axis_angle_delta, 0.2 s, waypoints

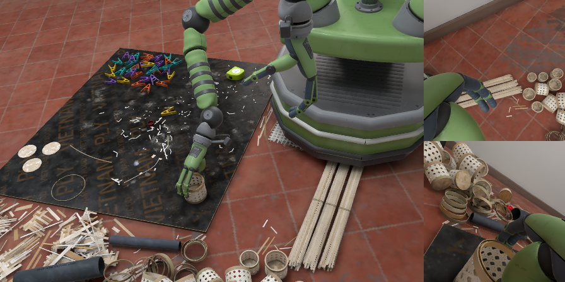R 564 -448 55, 28 -7 -96, 94 -19 28, 91, tips 15 -13 145, 23 94 144, 6 92 145. L 637 -151 565, 15 -57 -81, 11 -81 58, 112, tips 15 22 143, 23 -105 144, 6 -105 144. Camera 1305 38 1101, -64 -34 -69, -37 92 -11

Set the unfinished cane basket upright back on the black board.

right position: 0.0 0.0 0.0; rotation: 0.28 0.94 -0.18 0.1; gripper: 9.3; thumb: 0.0 -0.1 -0.1; index: 0.0 0.2 0.0; middle: 0.0 0.3 0.0
left position: 0.0 0.0 0.0; thumb: 0.0 0.0 0.0; index: 0.0 0.0 0.0; middle: 0.0 0.0 0.0
